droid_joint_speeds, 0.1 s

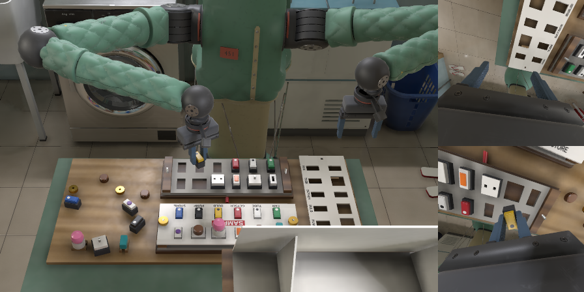R joints 111 42 -101 119 -76 85 41, 650 -110 105, 0 0 -100, 55 -84 0, 23. L joints 138 65 -123 124 112 -90 57, 592 343 181, 0 0 -100, 7 -100 0, 90. Torso joints 517. Base. Camera 1801 -2 1232, -73 -3 -68, -6 100 2

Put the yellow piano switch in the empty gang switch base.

[0.06, -0.24, -0.06, 0.11, 0.02, -0.13, 1.54, 0.87, 0.00, -0.01, 0.00, 0.00, 0.00, 0.00, 0.00, 0.18, 0.000, 0.000, 0.000, 0.00]
